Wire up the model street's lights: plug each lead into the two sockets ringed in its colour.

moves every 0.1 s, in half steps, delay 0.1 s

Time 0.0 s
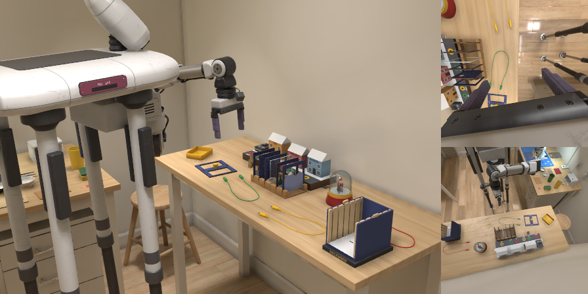C519 R508629661507600497430503428110e430592711

hold
B502497499
B506491498
B513482497
B519473495
B524466493
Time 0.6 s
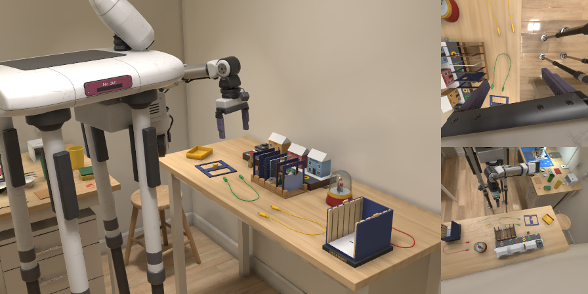C519 R513628660507600497430503429110e434592710

B526463492
B527462493
B526464493
B523467494
B518474495
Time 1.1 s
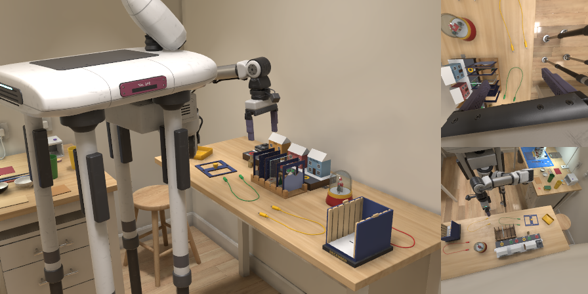C519 R539629652507600497428503431110e460592705

B512482496
B506492498
hold
hold
hold
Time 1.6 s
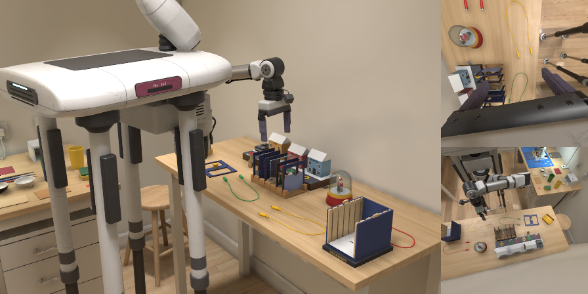C519 R547629650507600496428503431110e471592703

hold
hold
hold
R488510516501502501460
R476524536506504503460
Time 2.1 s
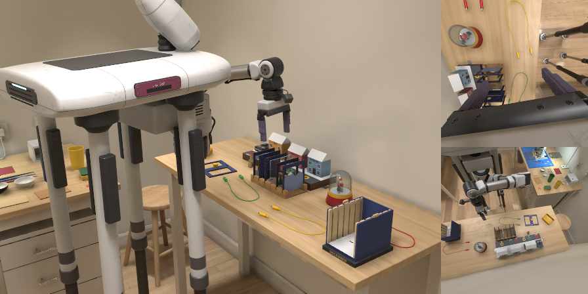C519 R546629650507600497427503431110e471592703

R462540559514508509460
R454552571521512514500e445500493
R448558583526516517500e437484484
R445558585528518515460e438490483
R444558587526516517460
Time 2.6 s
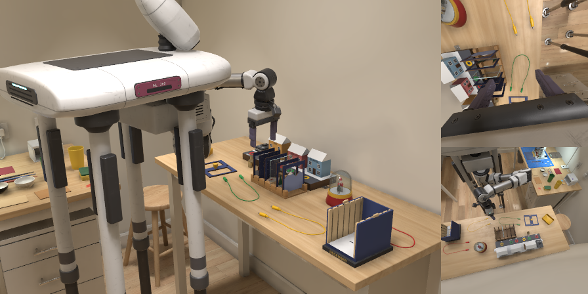C519 R535641667497599512421505440077e459594702

R444562587526516517460
R445564588526516517500e442484477
R449564590525516515500e449476474
R449562590525514515500
R448562588526516514500
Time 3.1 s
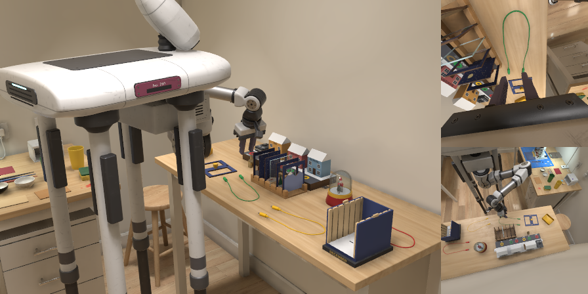C519 R521657690487593535412505453030e444593697

R442556585528518515500
R438552578529518517500e457518485
R442550564528516515500e465520488
R449550551523514514500e473516492
R466546534517510509500
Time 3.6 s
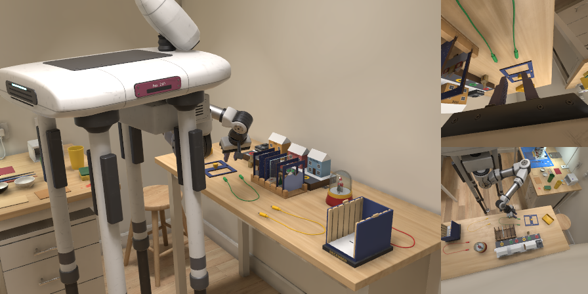C519 R506671710481579558406501467030e434597693

R482542519510506505500
R494526508
hold
hold
hold
R500520503
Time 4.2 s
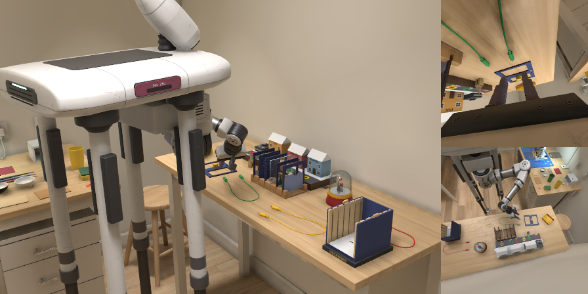C519 R502678714481575563404500471030e432599693

R500538508
R497550511
R497548511
R498546507
R500540506
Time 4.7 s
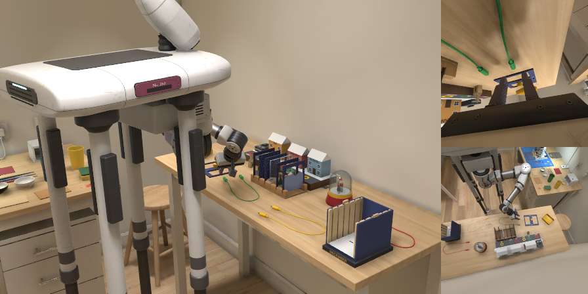C519 R502687716480575563404500470030e434604695

R500532503e503528506
R499522501
hold
R500502500
hold
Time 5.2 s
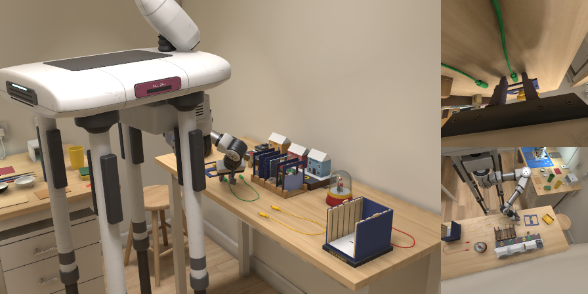C519 R502694717480575563404500470030e434609697

R500502500500500500470
hold
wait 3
R497502500499500501500
hold
hold
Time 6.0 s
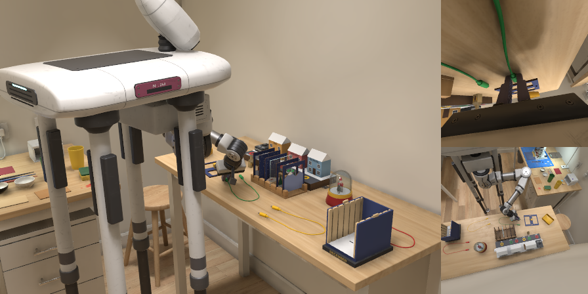C519 R502694717481575563404500471011e435610697

R499494499
R497482500
R499468501
R500462500
R500470500
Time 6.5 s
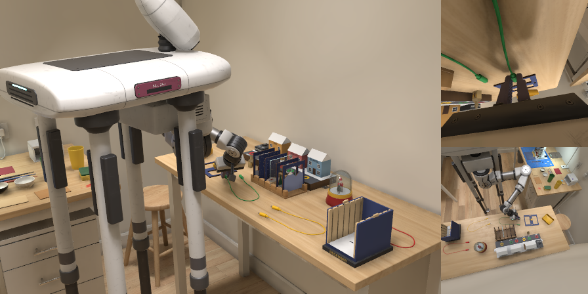C519 R501690717481575563404500471011e434607696

R501484501
hold
hold
hold
R503470500500498497500
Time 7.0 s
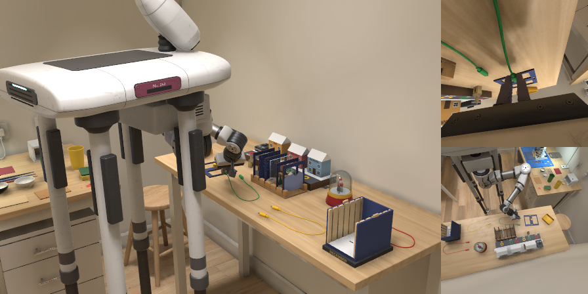C519 R502687717480575563404500471011e433604695

R504436502502496493500
R507396505503492486500e469450466
R511372506505490482500e461446457
R514356509505490479500e461448451
R515354508505490479500e459486464
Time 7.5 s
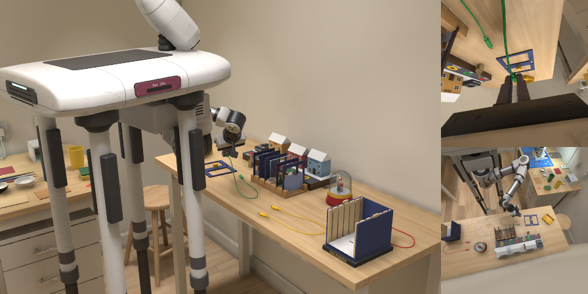C519 R504664717485575564407511466011e427594689

R515352511507490478500e463502474
R514354512507490475500e476494476
R514352512507490475500e486474475
R514350509507492475500e491472478
R515350511508494473500
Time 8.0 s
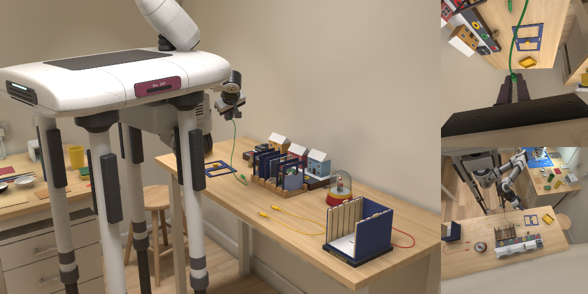C519 R507626719496574567414532459011e420590681

R514352512510496472500
R514352512513498472500
R511352515513500472500
R508356520515504472500e508498506
R504364529518506473500e508508512
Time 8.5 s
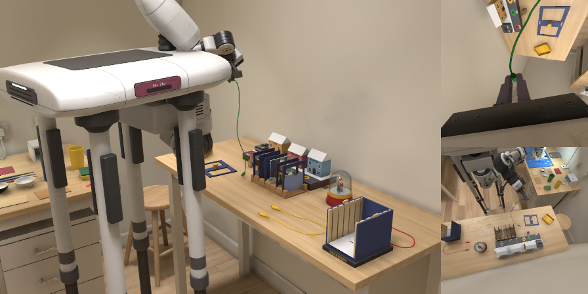C519 R510588722512567573426555462011e420583676

R498388545521508478500
R494412565522510483500e502526517
R490434596519510488500e507538529
R487450625515508489500
R486466645510506493500
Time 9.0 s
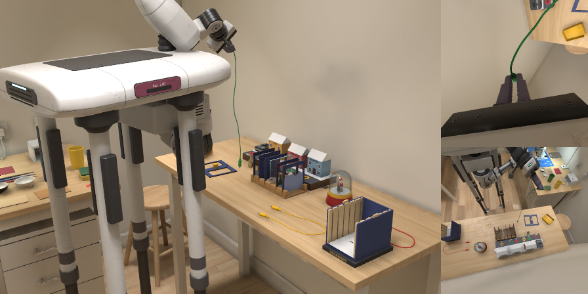C519 R509563738528552581433571478011e421588681

R487478649509504495500
R490490652
R491502654500498497500
R496516653494496497500
R497530649492496497500
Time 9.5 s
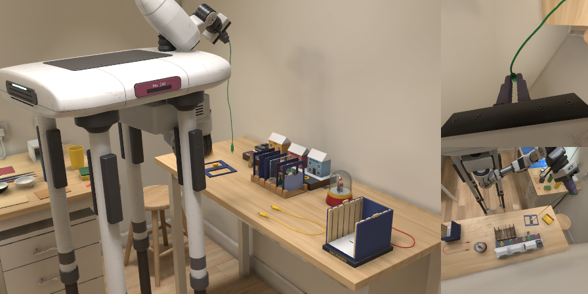C519 R506559776531548582436574481011e430591689

R502548630487494498500
R508568609483492496500
R516590583476488495500e573522536
R523612561471486492500e562530533
R532628533464484490500e551534526
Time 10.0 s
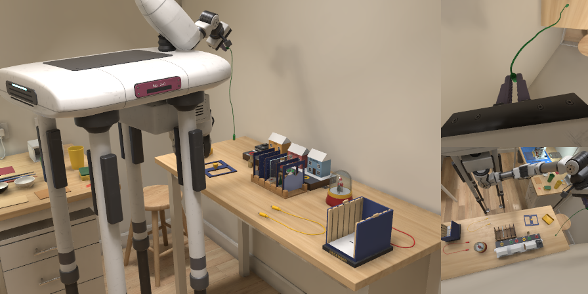C519 R507575804528560575441572465011e448593698

R536632507459482488500e535532517
R540628482457480485500
R543618467456478481500
R545608451454476477500
R547600441453474472500
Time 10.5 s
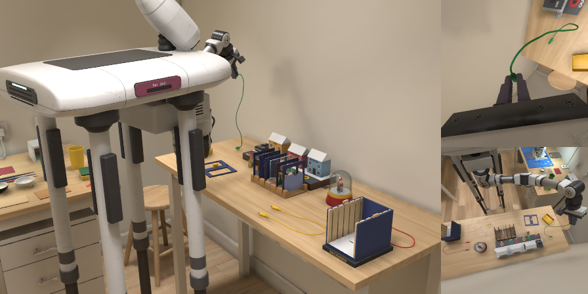C519 R517607802527580554460560431011e457602704

R544594436456472470500
R540592434461470466500
R538596435464468463500
R537598437466468460500
R535604441472468460500
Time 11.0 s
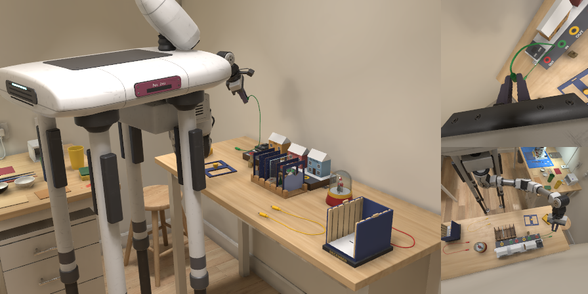C519 R528632786541585533496538407011e452619705

R532608443475468461500
R529612446476468459500e465632462
R529612446478468461500e473636452
R528612448482468462500
R526608452484472468500
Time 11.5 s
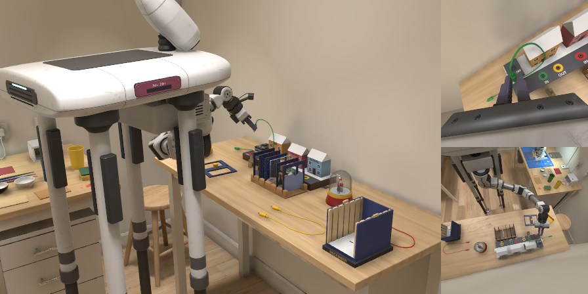C519 R536661772560573531533513406011e443651697

R522588461488480475500
R515564472492488485500
R508534485
hold
hold
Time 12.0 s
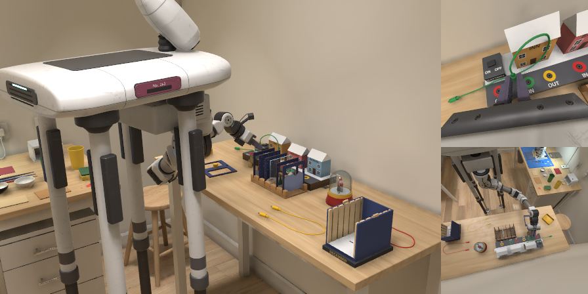C519 R540678765567566534546500411011e441672685

hold
hold
hold
hold
R506506486
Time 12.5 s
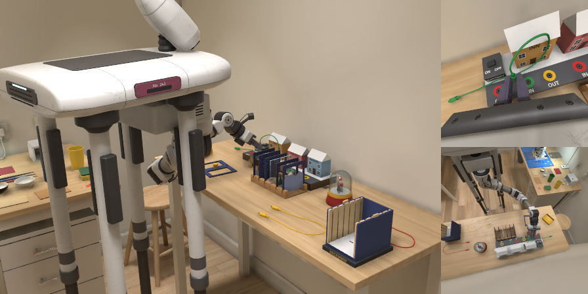C519 R540678765567566534546500411011e441671685

R511510474
R513512469501500499500
R510510475
R506510483
R503510489
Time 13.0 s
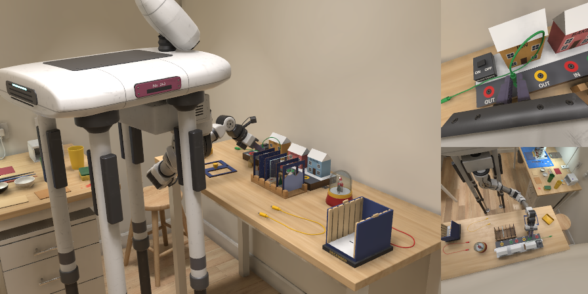C519 R543680759567565535546500411011e441675682

R502510496
R501510499
R500512500
R500514500
R500516500
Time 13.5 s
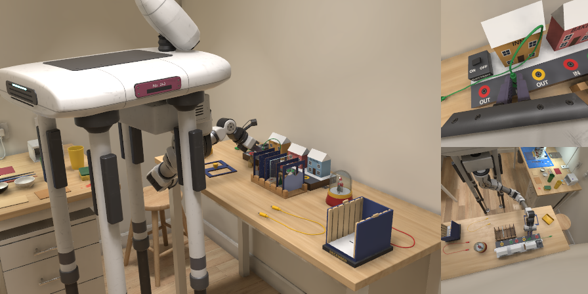C519 R543683758567566535546500411011e441676681

R500518500
R500520500
R500522500
R500520500
hold
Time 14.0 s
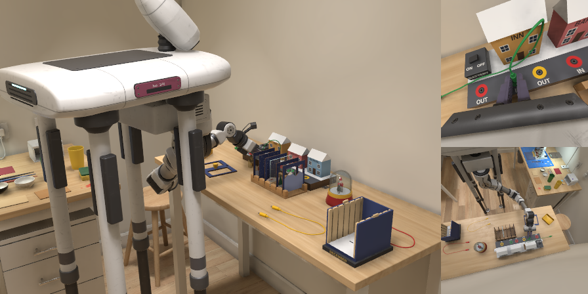C519 R543686758568564535546501411011e441678679

hold
R500510500
R500506500
R500502500
R500498500
R499496499
hold
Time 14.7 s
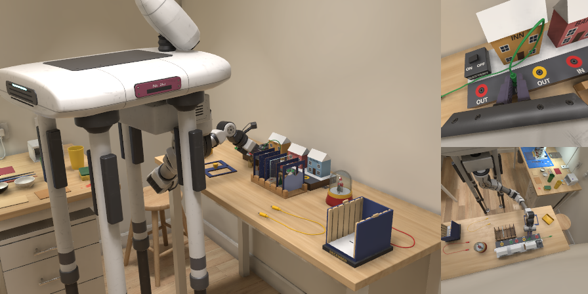C519 R543686758567565535546500411011e441678680

hold
R500500500
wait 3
R500500500500500500519
hold
hold
